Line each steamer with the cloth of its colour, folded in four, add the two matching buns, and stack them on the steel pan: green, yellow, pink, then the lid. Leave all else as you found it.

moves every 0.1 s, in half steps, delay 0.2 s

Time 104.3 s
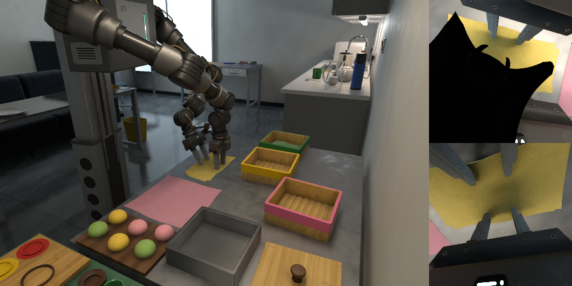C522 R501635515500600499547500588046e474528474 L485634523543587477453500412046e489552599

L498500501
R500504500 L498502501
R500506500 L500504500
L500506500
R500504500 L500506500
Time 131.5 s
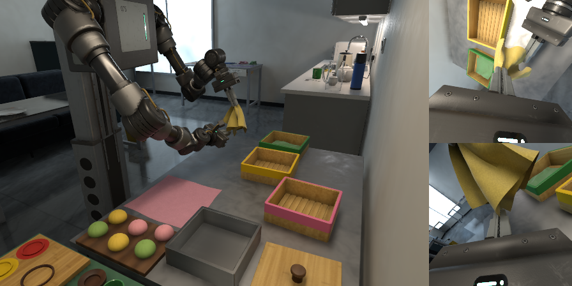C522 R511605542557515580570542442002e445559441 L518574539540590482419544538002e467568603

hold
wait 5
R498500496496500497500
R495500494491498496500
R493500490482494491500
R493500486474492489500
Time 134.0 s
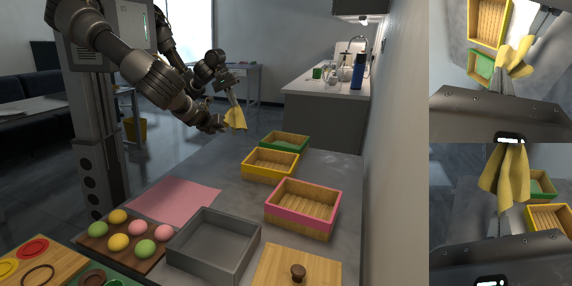C522 R506597527552558563585467459002e465527425 L519574539540590482419544538002e467568603

R495468478468512517500e552422538
R497466477468512517500e555416553
R499462476467514515500 L500500500498500501500
R499460476469514514500
R499460476472512515500
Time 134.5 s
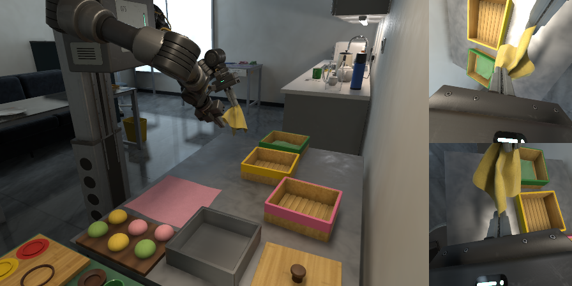C522 R505589520549578539585466461002e477508434 L519574539540590482419544538002e467569603

R499470480477510512500
R500480487484508508500
R499492494
R499498498496502502500 L500500500
hold
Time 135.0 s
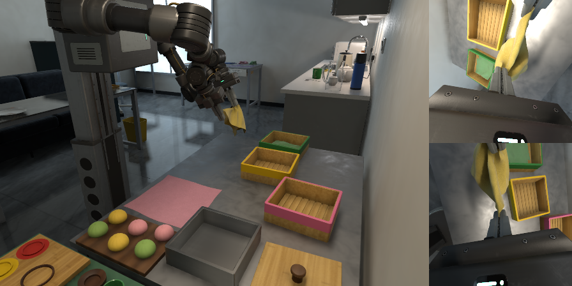C522 R504581515544588518585466460002e483496446 L518574539539590481418544538002e467569602

hold
hold
hold
hold
hold
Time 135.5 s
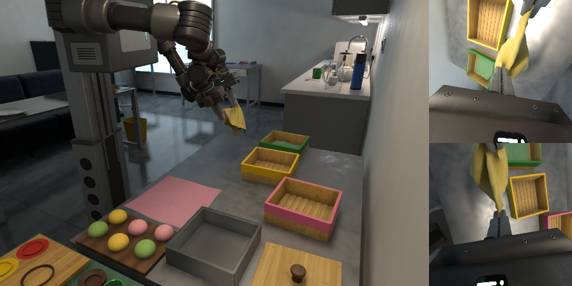C522 R504581515544588517585466460002e483495447 L518574539539590481418544538002e467569602

L500500500500500500538
hold
hold
hold
hold
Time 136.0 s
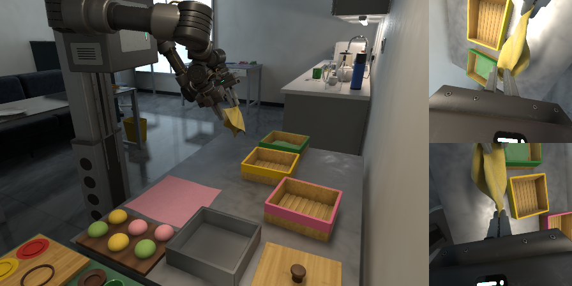C522 R504581515544588517585466460002e483495447 L519574540539590481418544538028e467569602

hold
hold
hold
hold
hold
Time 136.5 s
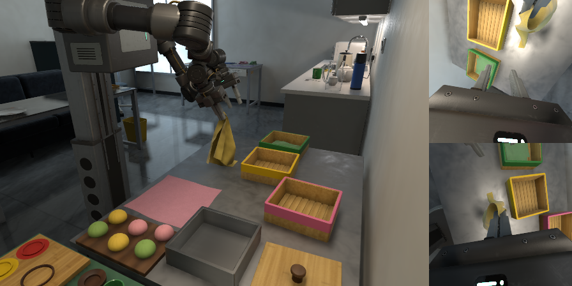C522 R504581515544588517585466460002e483495447 L519574539539590481418544538040e467569602

hold
hold
hold
hold
hold
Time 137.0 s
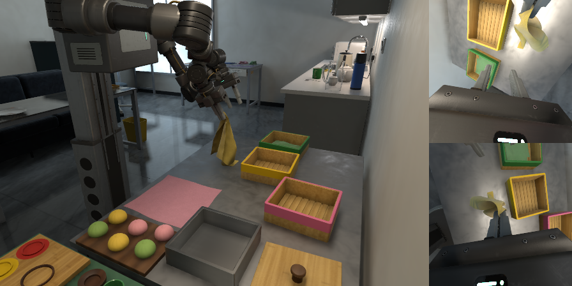C522 R504581515544588517585466460002e483495447 L519574539539590481418544538040e467569602

hold
hold
R498494496498500501500
R498484492496502502500
R498472488491504505500
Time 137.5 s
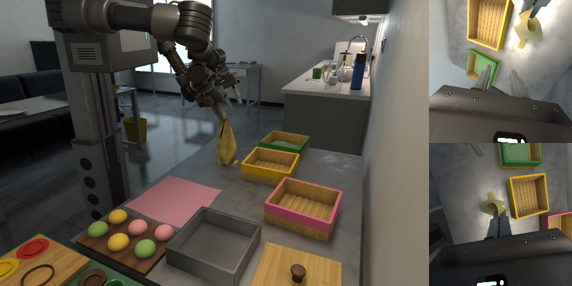C522 R504580515543589516585466460002e483495447 L519574539539590481418544538040e467569602

R496462484488506506500
R494456480483506507500e507430535 Le499500498
R492454477483506507500e504410538
R492454475484506508500e500412538
R489456474484506508500e494418537
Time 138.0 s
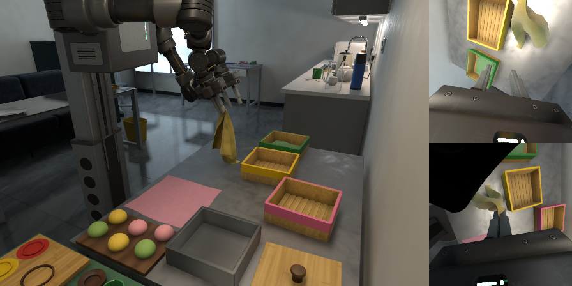C522 R503571510540592505585465460002e485480454 L519574539539590481418544538040e466569602

R489456474486506507500e492432524
R488456477489504506500e489438517
R488456477491502505500e485434510
R487458475493502504500e484440504
R484458474495502503500
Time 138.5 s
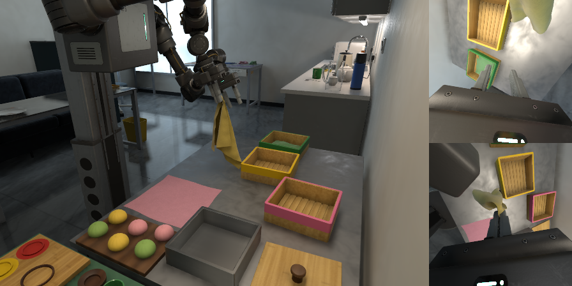C522 R500559504535594493585466460002e482461459 L519574539539590481418544538040e466569602

R484460474495502503500
R483460473493502504500e482452496
R485462476495502503500e477442503
R486472482496502502500e480456501
R492482489496502502500e488476499
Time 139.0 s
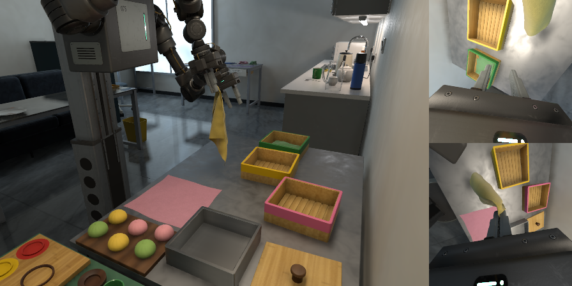C522 R496549497532594487585466460002e477447458 L519574539539590481418544538040e466569602

R496492493
hold
hold
hold
hold
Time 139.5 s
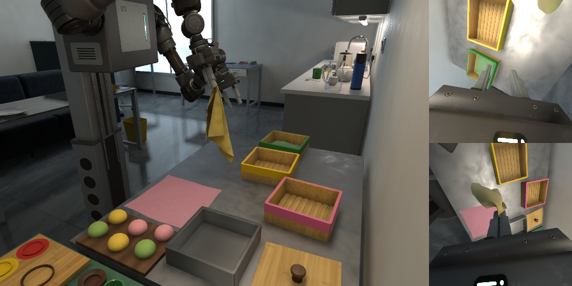C522 R495546495531594486585466460002e476444457 L519574539539590481418544538040e466569602

hold
hold
hold
hold
hold
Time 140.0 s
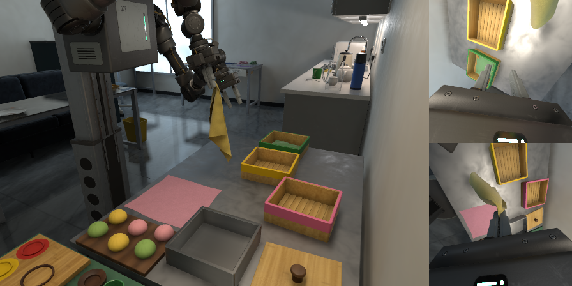C522 R495546495531594486585466460002e476444457 L519574539539590481418544538040e466569602

hold
hold
hold
hold
hold
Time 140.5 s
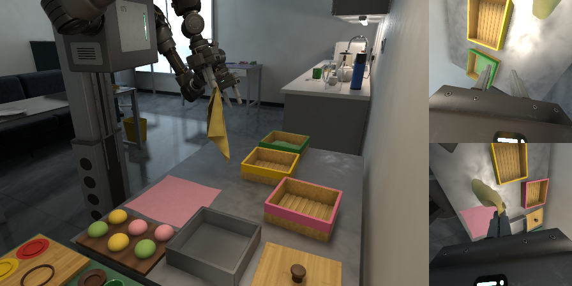C522 R495546495531594486585466460002e476444457 L519574539539590481418544538040e466569602

hold
hold
hold
hold
hold
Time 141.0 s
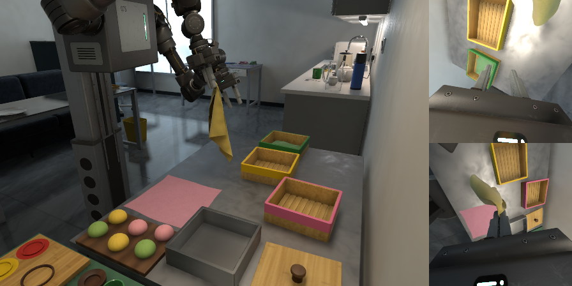C522 R495546495531594486585466460002e476444457 L519574539539590481418544538040e466569602

hold
hold
hold
hold
hold
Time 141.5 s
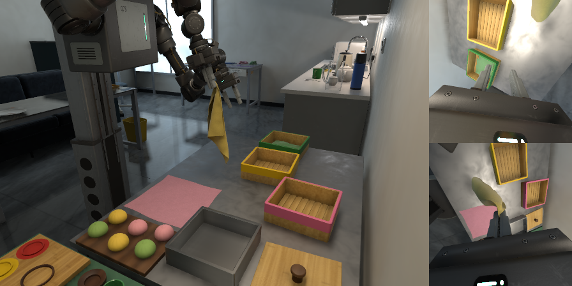C522 R495546495531594486585466460002e476444457 L519574539539590481418544538040e466569602

hold
hold
hold
hold
hold
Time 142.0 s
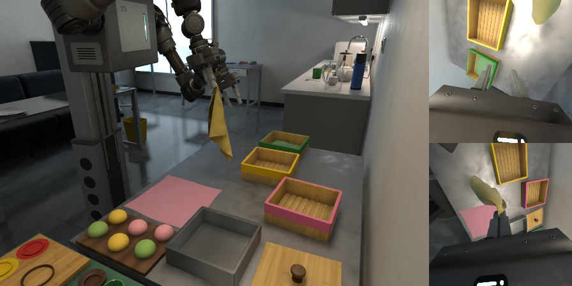C522 R495546495531594486585466460002e476444457 L519574539539590481418544538040e466569602

hold
hold
hold
hold
hold
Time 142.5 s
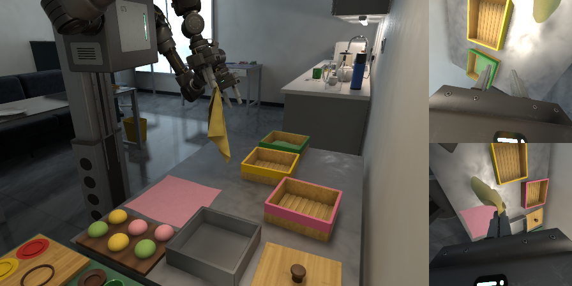C522 R495546495531594486585466460002e476444457 L519574539539590481418544538040e466569602

hold
hold
hold
hold
hold
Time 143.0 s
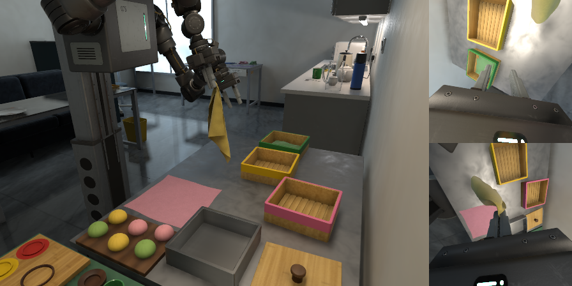C522 R495546495531594486585466460002e476444457 L519574539539590481418544538040e466569602

hold
hold
hold
hold
hold
hold
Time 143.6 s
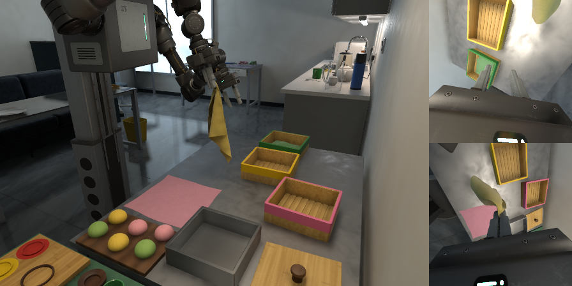C522 R495546495531594486585466460002e476444457 L519574539539590481418544538040e466569602

hold
hold
hold
hold
hold
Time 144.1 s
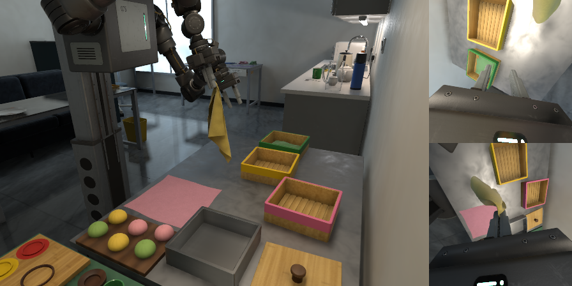C522 R495546495531594486585466460002e476444457 L519574539539590481418544538040e466569602

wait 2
L505498497501500497500
L513496491499498494500
L522496486498496488500e514490506
L532494479495494482500e519488510
L541490474493494479500
L544486468491494473500
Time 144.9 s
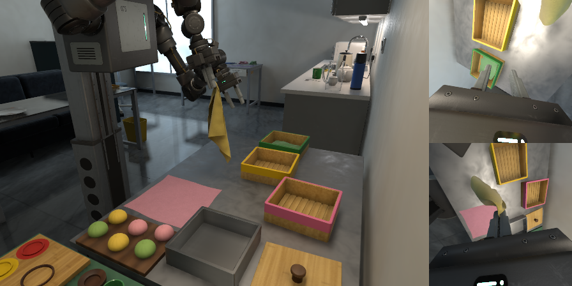C522 R495546495531594486585466460002e476444457 L523573537547586481421551535040e469567603

L549482459487494471500
L549480452483496468500
L548480446480500465500
L545480438474504464500
L537480433471508466500e532472517
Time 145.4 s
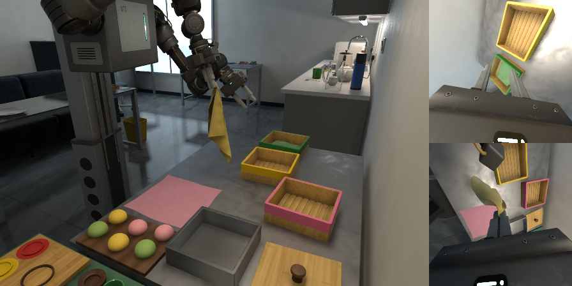C522 R495546495531594486585466460002e476444457 L536569525569567474437574524040e477562606

L527482430468514469500e533470521
L512486428464522474500e532468522
L500496430462528479500e531466525
L486506435464534487500e534462525
L475520443466540495500e534458527
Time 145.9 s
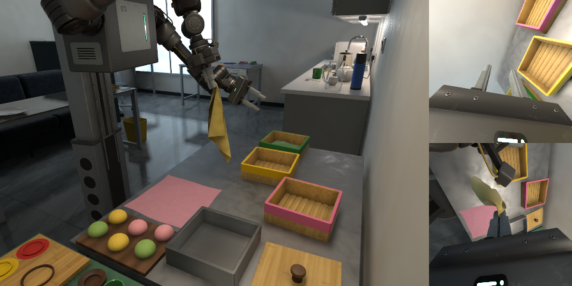C522 R495546495531594486585466460002e476444457 L542565507577536448461592506040e486553610

L464530458468544503500e534456530
L455542474472548512500e532454531
L449552493479548520500e529454530
L446558510483548529500e528452528
L445564529490546537500e526452527
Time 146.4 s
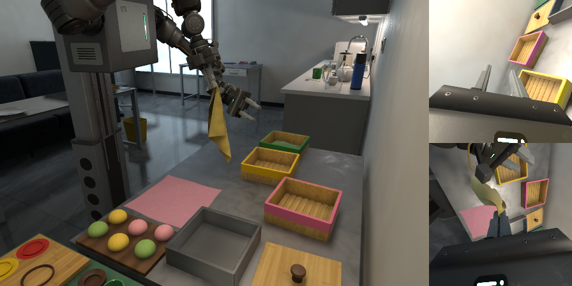C522 R495546495531594486585466460002e476444457 L533574497549521415457590497040e494543617

L445566547496544540500e522452529
L446562562501540545500e518456527
L450556573506536546500e517458525
L456550579508532545500e513460525
L460542584512528545500e511464521
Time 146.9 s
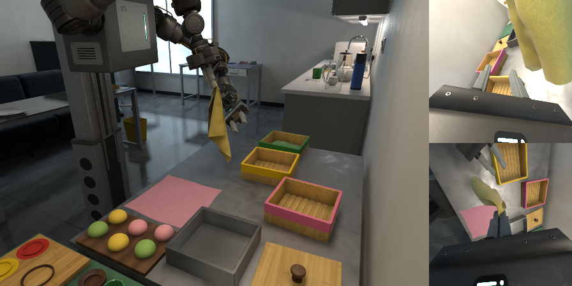C522 R495546495531594486585466460002e476444457 L519590510506527404428568515040e499531624

L467534585513522543500e510466520
L472526580514518540500e508470516
L474518572514516536500e506476515
L479512563511512530500e504478512
L485508553510510524500
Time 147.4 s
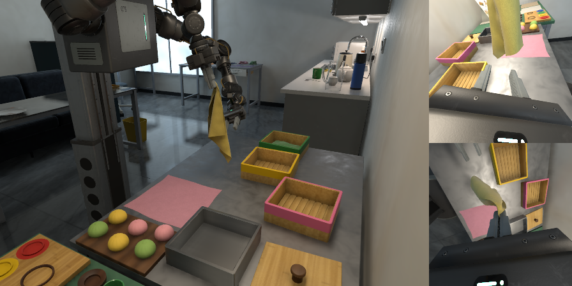C522 R495546495531594486585466460002e476444457 L510599531477534409413535535040e501523630

L489504540507506519500
L494502523506504511500
L497502511503502505500
hold
hold
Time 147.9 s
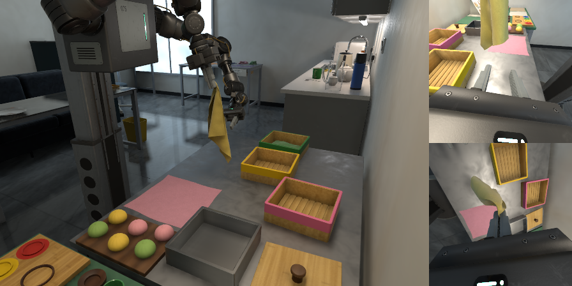C522 R495546495531594486585466460002e476444457 L508600540467536412411520541040e501521631

hold
R500500500500498500500
R500500500498494501500 L497500499
R500500500496488502500
R499500503495484503500 L499502498
R499500503493478504500 L498502496
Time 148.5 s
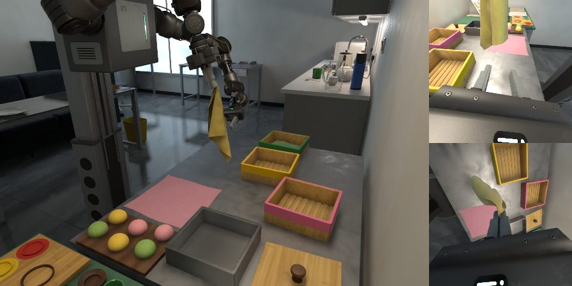C522 R495546495531594486587466465002e476444457 L508600540467535412411520541040e501521631

R501500502494474505500 L497500495498502501500
R500498500492470506500 L497500495
R500500500490466507500 L497502495
R501500502490464507500 L498502496
R501500502490464507500 L498502496
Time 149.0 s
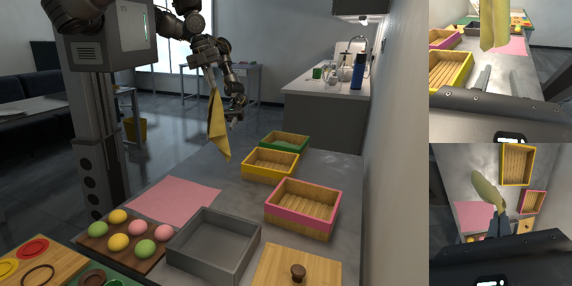C522 R495546496529595487595469490002e476444457 L507601539466535413411520542040e501522630

R501498502490464507500 L498502496497500499500
R501500502490466507500e496492502 L497502495
R501500502490466507500
R501500502489464506500 L497500495
R499498503491464505500 L497502495498500501500
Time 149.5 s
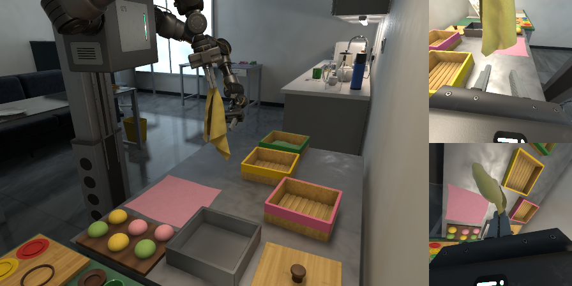C522 R496546496527595487594476524002e475443457 L507601538466534412412520542040e501523630

R499498503491466505500 L497502495
R501500502491466505500 L498502496
R501500502491464505500 L498502496
R501500502489464506500 L497502495498500501500
R501500502489464506500 L497502495
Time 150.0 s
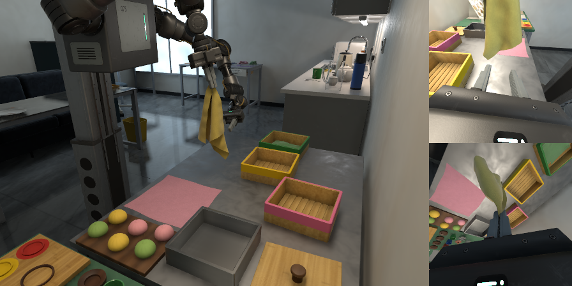C522 R496546497527596488582484555002e475443457 L506602537466533412411520542040e501524629

R501500502491464505500e496492509 L497502495
R501500502491464505500 L498502496
R498500501491466505500 L498502496
R498498501488466504500 L497502495498502501500
R501498502488464504500 L497502495
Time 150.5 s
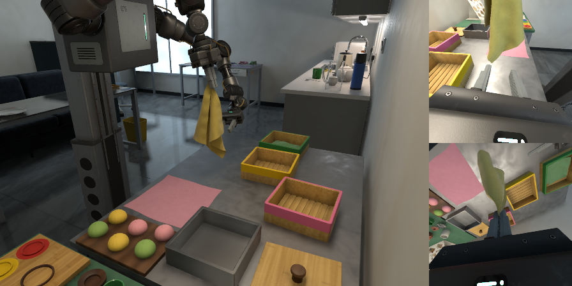C522 R496546498526596488560493580002e475442459 L506602536466532412411520542040e501525628

R501500502491464505500 L496502497
R501500502491464505500 L496502497
R500500500491464505500 L497502495498500501500
R501500502489464506500 L497502495
R501500502489466506500 L498502496
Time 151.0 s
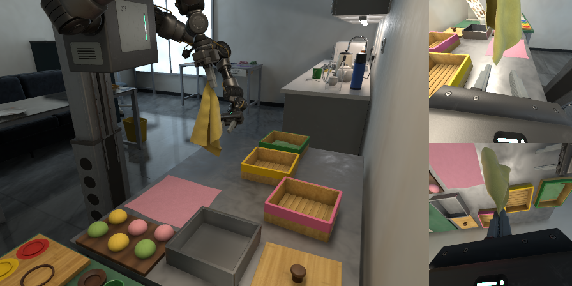C522 R496546498527596488527505596002e474441459 L505603535465530411412520542040e501526627

R501500502491466505500 L499500494498500501500
R501500502491464505500 L497502495
R501500502490464503500 L497502495
R499498503488464504500e496490513 L497502495
R499498503489464506500 L498502496498500501500
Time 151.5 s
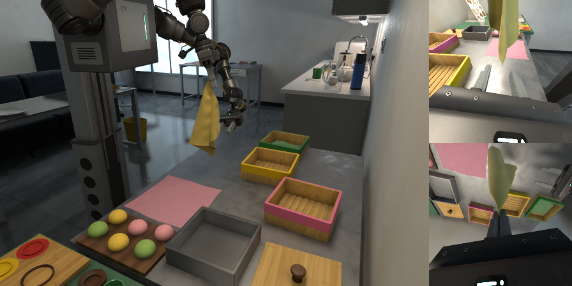C522 R497546498527596488498513599002e474441460 L505604533465529411411520542040e500528626

R501500502491464505500 L496502497
R501500502491466505500 L498502496
R500500500491466505500 L499502494
R500500500489464506500 L497502495
R501500502489464506500 L498502496498500501500
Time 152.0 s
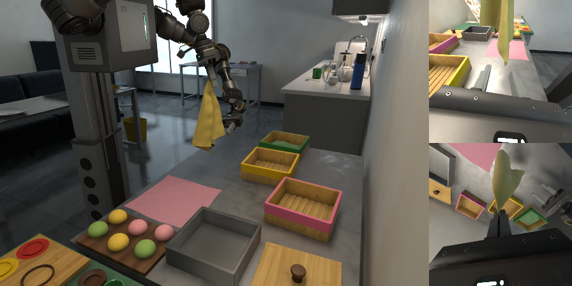C522 R497546499527596488465521591002e474439462 L504604532464528411411520542040e500529625

R499498503491464505500 L498502496
R501498502491464505500e494490510 L498502496
R501500502490464503500 L497500495
R501500502491466505500 L497500495498500501500
R499500503491468505500 L497502495
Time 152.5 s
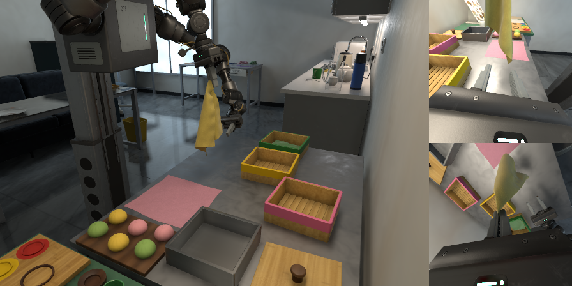C522 R497546499527596488436527572002e473438464 L504605531464528411411520542040e500530624

R500500500491470505500 L498502496
R500500500493474504500 L498502496
R501500502495480503500
R500500500496486502500
R500498500498492501500 L499500498
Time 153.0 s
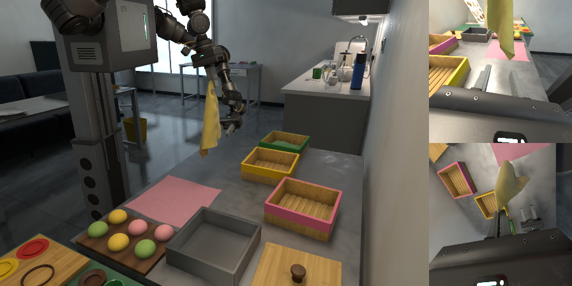C522 R497546500526596488420529552002e473437465 L503605530464527411411520541040e500531624

R500498500
hold
hold
hold
hold
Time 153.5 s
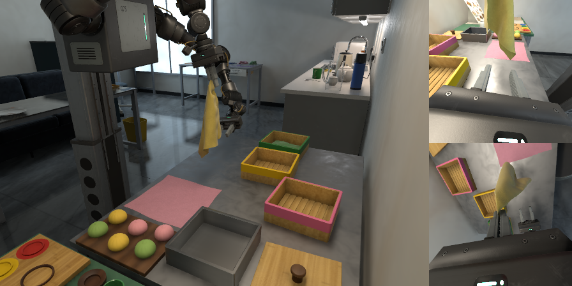C522 R497546500526596488418529549002e472437465 L503605530464527411411520541040e500531624

hold
hold
hold
hold
hold
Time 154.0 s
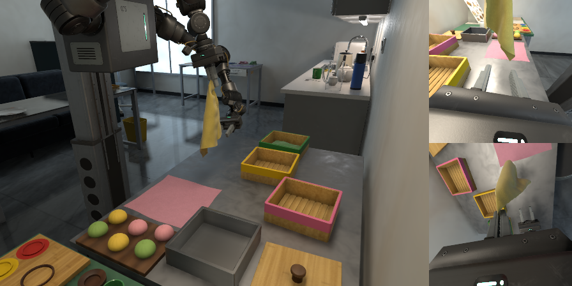C522 R497546500526596488418529549002e473437465 L503605530464527411411520541040e500531624

hold
hold
hold
hold
hold
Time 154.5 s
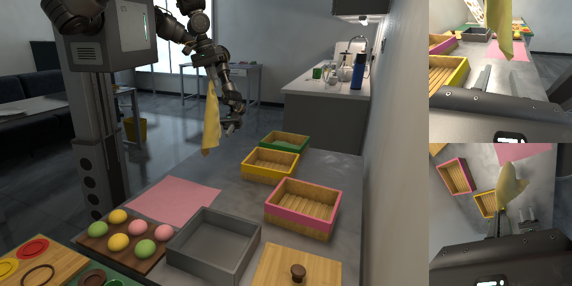C522 R497546500526596488418529549002e473437465 L503605530464527411411520541040e500531624

hold
hold
hold
hold
hold
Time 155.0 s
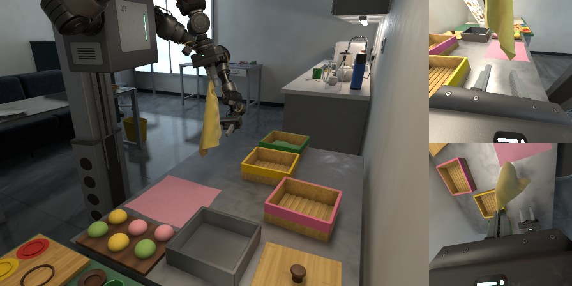C522 R497546500526596488418529549002e473437465 L503605530464527411411520541040e500531624

L498496496498498501500
L500492491497494504500
L500486482497490508500
L500482475497486508500e496504505
L500478470496482509500e493506508
L499478469497480511500
L499478469497480511500
